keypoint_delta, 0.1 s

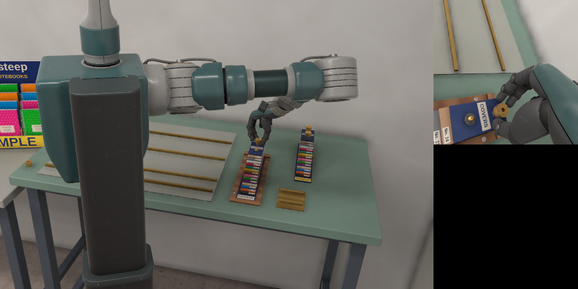R 168 687 1312, -1 100 1, -62 -1 78, 24, tips 15 28 124, 24 67 125, 6 66 126, -10 42 59, -22 41 54. Base. Camera 768, 2 48 88, 100 -4 0

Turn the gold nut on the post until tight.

R500500499507499500496499502t500500500i500500500m500499500r500499505l500500503 B500500500
